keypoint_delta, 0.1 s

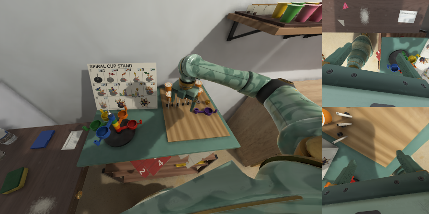R 110 409 384, -1 100 -1, 81 0 -59, 99. L -472 230 72, 0 100 0, 11 0 99, 110. Base. Camera 577, 0 75 67, 100 0 0

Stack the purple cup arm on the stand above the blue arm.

R558519518490500486510501519 L500500500500500499500500499 B500500500
